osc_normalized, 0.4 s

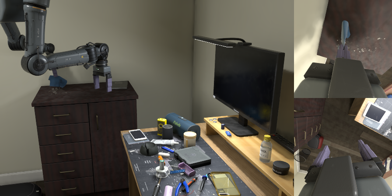R 345 -250 148, 0 0 -100, 0 -100 0, 94. L 499 513 91, 12 -6 -99, -39 -92 1, 2. Base. Camera -631 -1496 550, 70 66 -28, 68 -73 -2

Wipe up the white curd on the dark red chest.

[0.000, 0.000, 0.000, 0.000, 0.000, 0.000, -1.00, -0.028, -0.100, -0.229, 0.000, 0.000, 0.000, 1.00, 0.000, 0.000, 0.000]
